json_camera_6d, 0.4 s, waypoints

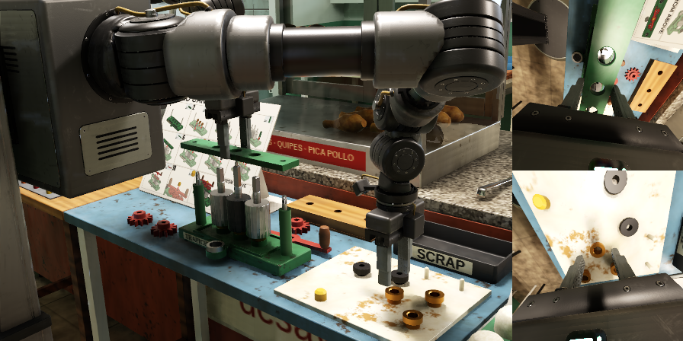R 237 174 1052, 5 95 30, 70 -25 67, 50. L -42 -43 1260, 5 95 30, 69 -25 68, 48. Base. Camera 557, -5 -95 -30
{"right": {"position": [0.237, 0.174, 1.052], "rotation": [-0.715, -0.174, 0.677, 0.697, -0.246, 0.673], "gripper": 0.050}, "left": {"position": [-0.042, -0.043, 1.260], "rotation": [-0.720, -0.173, 0.672, 0.692, -0.248, 0.678], "gripper": 0.048}, "base": [0.000, 0.000, 0.000]}

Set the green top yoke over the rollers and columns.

{"right": {"position": [0.237, 0.174, 1.052], "rotation": [-0.715, -0.174, 0.677, 0.697, -0.246, 0.673], "gripper": 0.050}, "left": {"position": [-0.040, -0.010, 1.269], "rotation": [-0.714, -0.175, 0.678, 0.698, -0.254, 0.669], "gripper": 0.038}, "base": [0.000, 0.000, 0.000]}
